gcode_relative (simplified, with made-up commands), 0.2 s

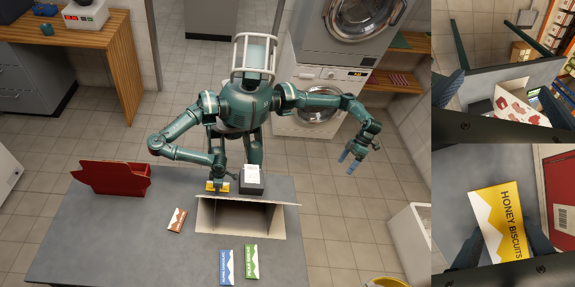R 356 -215 12, 0 0 -100, 96 -29 0, 57. L 477 354 219, 32 -41 -85, 82 -33 47, 110. Base. Camera 1031 -426 1194, -62 17 -76, 21 98 4

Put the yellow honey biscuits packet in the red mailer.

T1 G91 G1 X-0.1 Y-1.4 Z51.0 A0.0 B0.0 C0.0 S44.3
